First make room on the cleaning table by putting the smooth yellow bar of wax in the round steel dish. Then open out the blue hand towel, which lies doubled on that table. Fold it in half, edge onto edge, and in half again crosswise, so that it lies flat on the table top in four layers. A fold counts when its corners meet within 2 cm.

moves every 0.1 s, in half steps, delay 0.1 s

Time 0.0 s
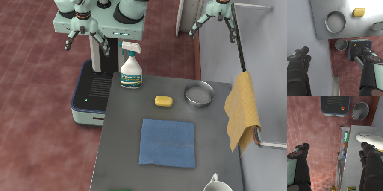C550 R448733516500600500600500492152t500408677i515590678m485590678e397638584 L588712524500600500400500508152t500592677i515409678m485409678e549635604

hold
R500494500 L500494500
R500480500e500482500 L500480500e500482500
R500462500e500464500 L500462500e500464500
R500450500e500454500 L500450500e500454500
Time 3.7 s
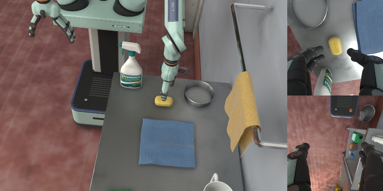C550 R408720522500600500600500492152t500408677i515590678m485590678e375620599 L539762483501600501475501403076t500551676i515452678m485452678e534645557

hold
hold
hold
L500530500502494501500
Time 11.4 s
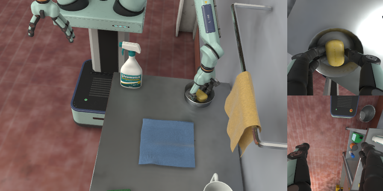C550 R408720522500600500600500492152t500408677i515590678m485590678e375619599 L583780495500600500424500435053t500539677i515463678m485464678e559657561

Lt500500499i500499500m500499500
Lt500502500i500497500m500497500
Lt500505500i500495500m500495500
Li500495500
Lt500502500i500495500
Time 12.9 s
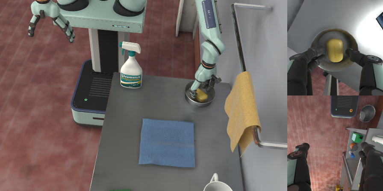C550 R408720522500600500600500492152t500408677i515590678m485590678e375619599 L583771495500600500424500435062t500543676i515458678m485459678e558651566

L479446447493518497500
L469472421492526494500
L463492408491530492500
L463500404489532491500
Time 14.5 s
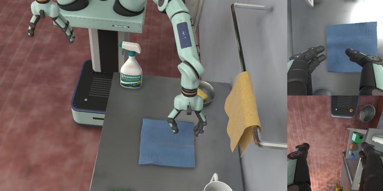C550 R408720522500600500600500492152t500408677i515590678m485590678e375619599 L557762427506594467401508506062t500543676i515458678m485459678e538685537

L502498501498500499500
hold
hold
L503526499t500499500i500501500m500501500
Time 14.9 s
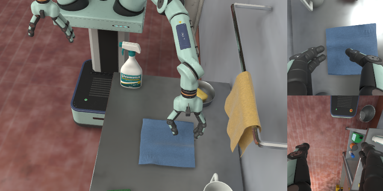C550 R408720522500600500600500492152t500408677i515590678m485590678e375619599 L558762427506594466401509506062t500543676i515458678m485459678e538684537

L505554498t500495500i500505500m500505500
L505572498498500499500
L505568498t500495500i500505500m500505500e511532494
L503554499t500495500i500505500m500505500e510530498
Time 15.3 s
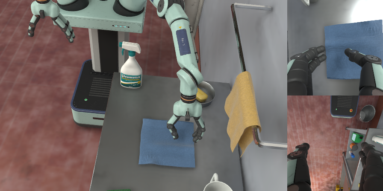C550 R408720522500600500600500492152t500408677i515590678m485590678e375620599 L558773427506594466401509506054t500539676i515462678m485462678e539690536

L503538499t500493499i500505499m500505499
L500520500t500499500i500501500m500501500
Lt500499500i500501500m500501500
Lt500496500i500504500m500504500
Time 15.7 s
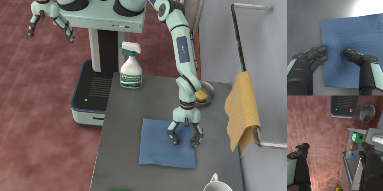C550 R408720522500600500600500492152t500408677i515590678m485590678e375619599 L559779427506594466401509506045t500534676i515466678m485466678e540693536

Lt500493499i500507499m500507499
hold
L500502500
Lt500499500
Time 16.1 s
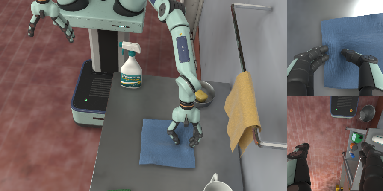C550 R408720522500600500600500492152t500408677i515590678m485590678e375620599 L559779427506594465401509506035t500529675i515472677m485471677e540693536

Lt500500501i500500501m500501501
Lt500501501
hold
hold
L500502500m500501500
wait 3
L498500499t500497500i500502500m500502500
Lt500494499i500505499m500505499
Lt500491497i500507498m500508498
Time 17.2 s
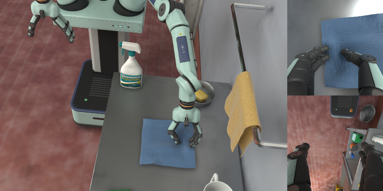C550 R408720522500600500600500492152t500408677i515590678m485590678e375620599 L559779427506594466401509506032t500527676i515474678m485473678e540693536

L500502500t500491497i500507498m500508498
Lt500493498m500507498
Li500504499m500505499
Lt500497500i500503500m500504500
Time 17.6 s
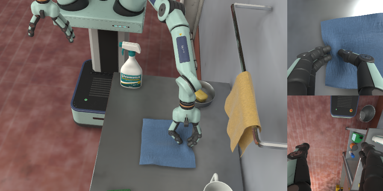C550 R408720522500600500600500492152t500408677i515590678m485590678e375620599 L559779427506594466401509506016t500518673i515480676m485480676e540693536

Lt500497500i500503500m500504500
Li500503500
Lt500497500i500503500m500504500
Lt500497500i500503500
Lt500497500i500503500m500504499
Lt500497500i500503500m500505499
Lt500497500i500503500m500505499
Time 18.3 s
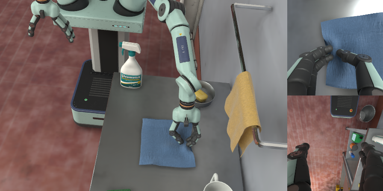C550 R408720522500600500600500492152t500408677i515590678m485590678e375620599 L559779427506594466401509506007t500514674i515485676m485484676e540693536

Lt500497499i500503499m500505499
Lt500497499i500504499m500505499
Lt500497499
hold
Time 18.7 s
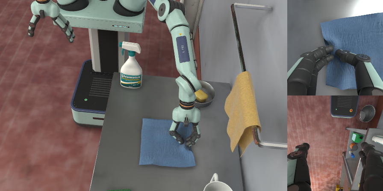C550 R408720522500600500600500492152t500408677i515590678m485590678e375620599 L559779427506594466401509506002t500512673i515488676m485486676e540693536

Lt500497500i500502500m500504499
L498494499
L493476501m500505499
L484456502t500497499i500503499
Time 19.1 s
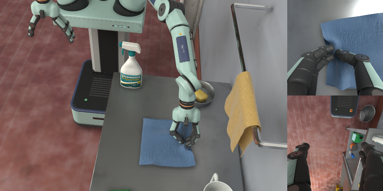C550 R408720522500600500600500492152t500408677i515590678m485590678e375620599 L558778427506594466401509506000t500510674i515489676m485488676e540692536

L472446503498498499500t500497499i500503499m500504499
L465452505m500504499
L475470502t500497499i500502500
hold
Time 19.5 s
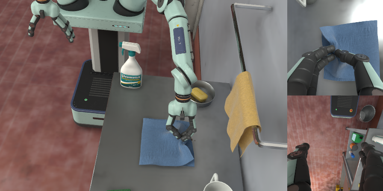C550 R408720522500600500600500492152t500408677i515590678m485590678e375620599 L553768427507593465401510505000t500510674i515492675m485489676e538682538

L500500500t500496499m500504499
Li500502500
Lm500505499
Lt500496498
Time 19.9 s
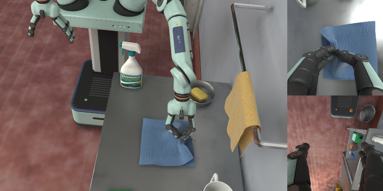C550 R408720522500600500600500492152t500408677i515590678m485590678e375620599 L553768427507593465401509505000t500509674i515493676m485489677e538683537

Lt500495498i500502499m500506498
hold
hold
Li500501500
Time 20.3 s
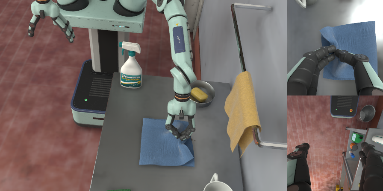C550 R408720522500600500600500492152t500408677i515590678m485590678e375620599 L553768427507593465401509505000t500509674i515494675m485489677e538683537

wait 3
L471480503502500501500m500506498
L439458504506502502500
L414440507506502502500
L409436509508500501500
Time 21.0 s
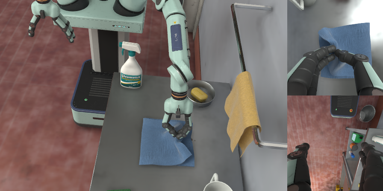C550 R408720522500600500600500492152t500408677i515590678m485590678e375620599 L545763428506594467401508506000t500509674i515494676m485489677e533677538

L405436509508500501500
L403440508507502503500
L398456510507502503500
L393476511509502504500
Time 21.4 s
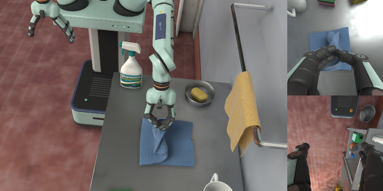C550 R408720522500600500600500492152t500408677i515590678m485590678e375620599 L525750430504596471400506507000t500509674i515494675m485489677e522671538

L391508510509502504500
L394536509507500505500
L400554509507500505500
L405560509507502505500e461536485
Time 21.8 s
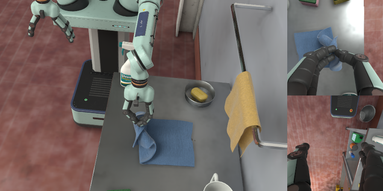C550 R408720522500600500600500492152t500408677i515590678m485590678e375620599 L502753432501597476400503508000t500509674i515494675m485489677e511674535

L407564508505502504500i500501500e463540484
L405564507504502506500
L409560509
L414556509500500504500
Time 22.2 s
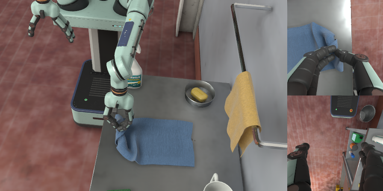C550 R408720522500600500600500492152t500408677i515590678m485590678e375620599 L485765434498598480400500510000t500509674i515495676m485489677e505681533

L421550507
L434542507498500504500
L459522504m500507498
L486506503
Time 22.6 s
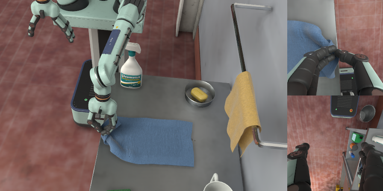C550 R408720522500600500600500492152t500408677i515590678m485590678e375620599 L467776435496598480400498510000t500509674i515495675m485489677e495687532

L498500499
Lt500494498
hold
hold
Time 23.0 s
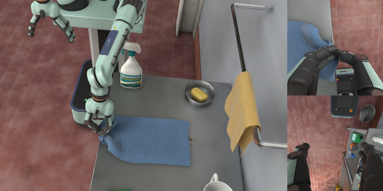C550 R408720522500600500600500492152t500408677i515590678m485590678e375620599 L467776435495598480400497510000t500509675i515495675m485489678e495688532

Lt500498498i500498500m500504498
Lt500512501i500484502m500490500
Lt500525502i500470503m500476501
Lt500530502i500473502m500471500
Lt500523501i500472501m500478500
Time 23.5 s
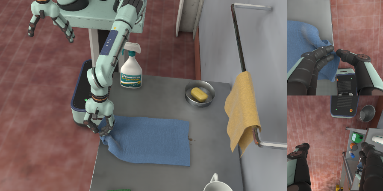C550 R408720522500600500600500492152t500408677i515590678m485590678e375620599 L467776435495598480401497510026t500525676i515477678m485475678e495688532

Lt500512500i500479499
Li500491500m500496500
hold
hold
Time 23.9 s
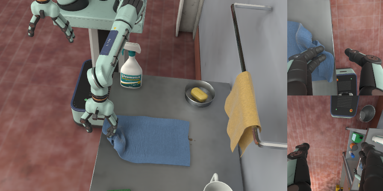C550 R408720522500600500600500492152t500408677i515590678m485590678e375620599 L467776435495598480401497510061t500542677i515457678m485459678e495688532

Li500502500
L502482501i500502500
L502452501
L522438499
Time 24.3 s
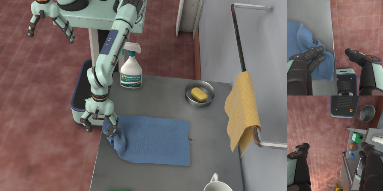C550 R408720522500600500600500492152t500408677i515590678m485590678e375620599 L467772435495598480400497510061t500542677i515458678m485459678e496685532

L558450497499500497500i500501500
L592474494
L608492492500500496500
L612502492
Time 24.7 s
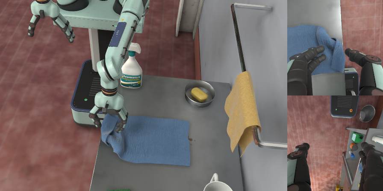C550 R408720522500600500600500492152t500408677i515590678m485590678e375620599 L483765434497598479400499510060t500542677i515459678m485459678e504679534

L612504494500498496500
L612504494
L612504494500500496500
L612504492498500495500
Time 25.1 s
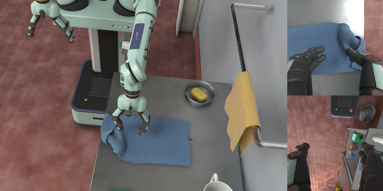C550 R408720522500600500600500492152t500408677i515590678m485590678e375620599 L503766433499598479400501509060t500542677i515459678m485459678e513679534

L610504493e555514504
L605502493497498497500e552518501
L599502492
L570502495499500497500
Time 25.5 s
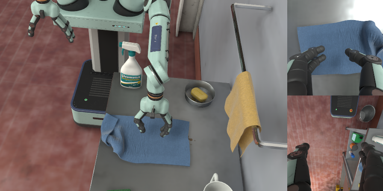C550 R409720522500600500600500492152t500408677i515590678m485590678e375620599 L528767431502597477400504508060t500542677i515459678m485459678e526683534

L534502497
hold
L500500500
hold
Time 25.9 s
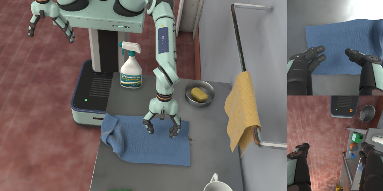C550 R408720522500600500600500492152t500408677i515590678m485590678e375620599 L533767431503597477400505509060t500542677i515459678m485459678e527685534

L500502500
L500520500
L497540501501498498500
L499554502
L498552499
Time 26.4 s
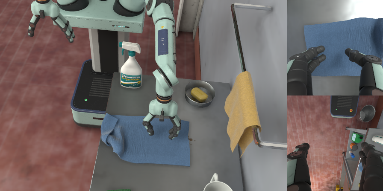C550 R408720522500600500600500492152t500408677i515590678m485590678e375620599 L533771431503597477400505508060t500542677i515459678m485459678e527687533

L500542500
L500530500
L500514500
L500504500
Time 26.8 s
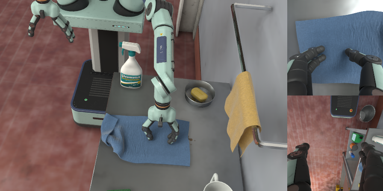C550 R408720522500600500600500492152t500408677i515590678m485590678e375620599 L533780431504597478400506508060t500542677i515459678m485459678e527691532

hold
hold
L497504501
L470504509504500500500
L440504518509500499500
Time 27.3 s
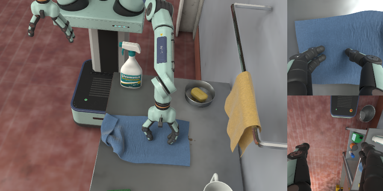C550 R408720522500600500600500492152t500408677i515590678m485590678e375620599 L532780431503597478400505508060t500541676i515459678m485459678e526691532

L418504524513502499500
L413504526515502500500m500501500
L410504527514500502500t500502500
L410502527513500501500
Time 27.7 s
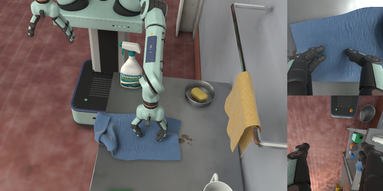C550 R408720522500600500600500492152t500408677i515590678m485590678e375620599 L516780435503599486400504509059t500541676i515459678m485459678e517690531

L409502529513500501500
L410502527511500500500
L411502525511500500500
L410500527511502500500
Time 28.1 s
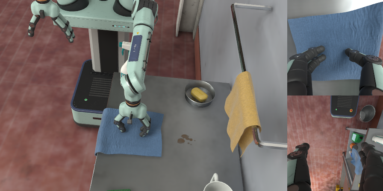C550 R408720522500600500600500492152t500408677i515590678m485590678e375620599 L498781441502600494400503509060t500542676i515459678m485459678e507690531

L415500525508500501500
L427500523506500501500t500501501
L455502513504500500500t500501501
L482500506
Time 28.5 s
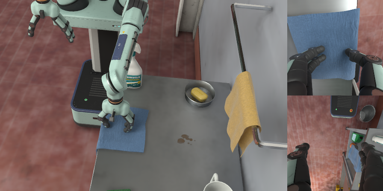C550 R408720522500600500600500492152t500408677i515590678m485590678e375620599 L482781446502600499400502509060t500542677i515459678m485460678e498690531

hold
hold
hold
hold
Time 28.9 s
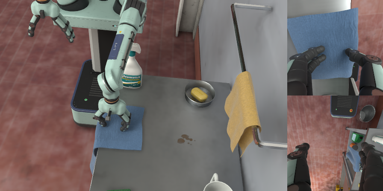C550 R408720522500600500600500492152t500408677i515590678m485590678e375620599 L481780446502600500400502509061t500543677i515459678m485460678e498691531

hold
hold
hold
Lt500500499
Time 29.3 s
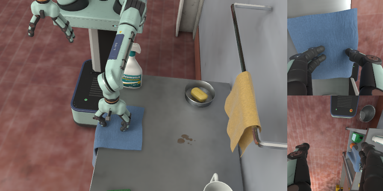C550 R408720522500600500600500492152t500408677i515590678m485590678e375620599 L481780446502600500400502509061t500543677i515459678m485460678e498691531

Lt500499499
hold
hold
hold
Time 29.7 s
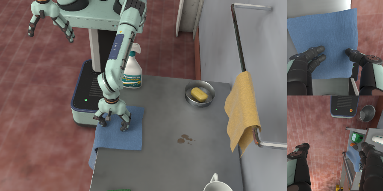C550 R408720522500600500600500492152t500408677i515590678m485590678e375620599 L481781446502600500400502509061t500543676i515459678m485460678e498691531

hold
hold
hold
hold
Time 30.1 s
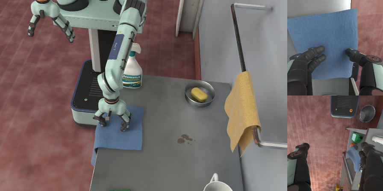C550 R408720522500600500600500492152t500408677i515590678m485590678e375620599 L481781446502600500400502509061t500543676i515459678m485460678e498691531

Lt500499500
hold
Lt500498501
hold
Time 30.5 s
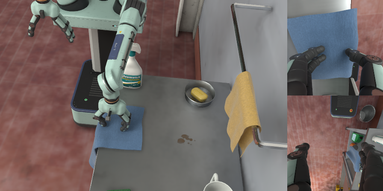C550 R408720522500600500600500492152t500408677i515590678m485590678e375620599 L481781446502600500400502509060t500543676i515459678m485460678e498691531

hold
hold
L518502499
L550504495496500498500
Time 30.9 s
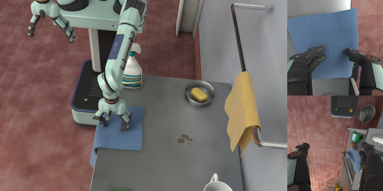C550 R408720522500600500600500492152t500408677i515590678m485590678e375620599 L481780446502600500400502509060t500542677i515459678m485460678e499690531

L577504492494500499500t500499499
L589504490494500499500
L592504489494500499500t500499499m500499500
L590504489494500499500
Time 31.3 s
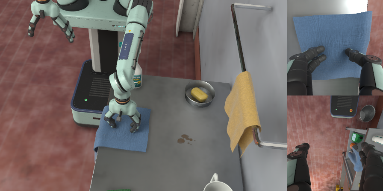C550 R408720522500600500600500492152t500408677i515590678m485590678e375620599 L497781444502600496400502509059t500542676i515459678m485461678e509686532

L592506489494500499500
L593506490492500499500
L593506490492500499500m500497501
L592506489494500499500
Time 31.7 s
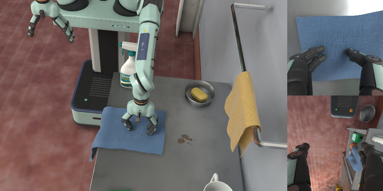C550 R408720522500600500600500492152t500408677i515590678m485590678e375620599 L515781442502600491400503509060t500542676i515459678m485461677e520684533

L592506487494500499500m500496501
L594506488492500499500
L593506492492500499500m500496501
L593506490494500499500m500495501
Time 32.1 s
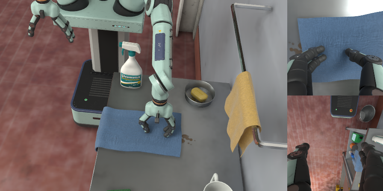C550 R408720522500600500600500492152t500408677i515590678m485590678e375620599 L534781440502599486400503509059t500542676i515459678m485461678e530686534

L590506488494500499500
L585506489494500499500t500499501
L564506493494500498500m500496501
L532508496t500500501
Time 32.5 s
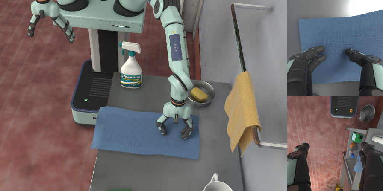C550 R408720522500600500600500492152t500408677i515590678m485590678e375620599 L552781438502598482400504508059t500541677i515459678m485460678e537690535

L508508497
L501508498500500500500
hold
L501508498
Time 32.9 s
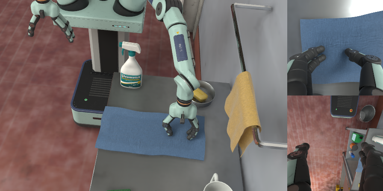C550 R408720523500600500600500492152t500408677i515590678m485590678e375620599 L555781437503598481400504508059t500541677i515459678m485459678e538691535

L512506498498500499500t500501500
L526506496496500498500m500497501
L535506495494500498500
L532506496494500499500
